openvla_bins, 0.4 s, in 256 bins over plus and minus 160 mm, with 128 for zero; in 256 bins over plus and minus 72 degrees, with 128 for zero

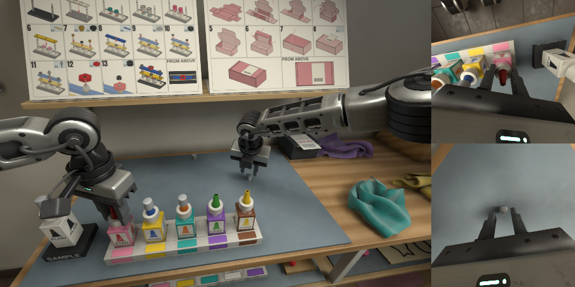R 115 91 602, 11 66 74, 93 20 -32, 32. L -213 157 380, 0 85 53, -96 -14 23, 33. Base. Camera 452, 0 -85 -53

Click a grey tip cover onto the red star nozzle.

131 146 145 128 128 128 75 129 124 126 128 128 128 107 128 128 128
